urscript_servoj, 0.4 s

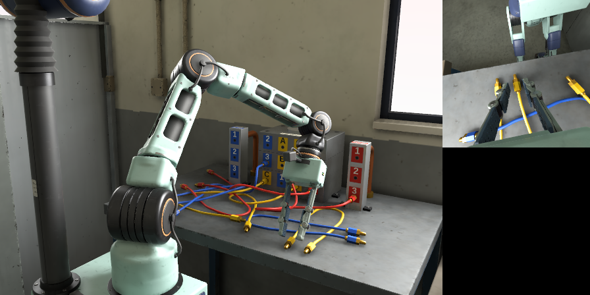R joints -20 42 -53 95 14 84 138, 387 -155 39, -50 -4 -86, -9 100 0, 34. Torso joints 248. Base. Camera -515 -555 474, 81 55 -23, 56 -83 0
servoj([-0.3566, 0.7246, -0.9215, 1.6550, 0.2512, 1.4708, 2.4135])
rq_move(193)
set_torso([0.248])
set_base([0.000, 0.000, 0.0000])

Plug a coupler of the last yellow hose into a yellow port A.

servoj([-0.3504, 0.7407, -0.9126, 1.6656, 0.2690, 1.4418, 2.4173])
set_base([0.000, 0.000, 0.0001])
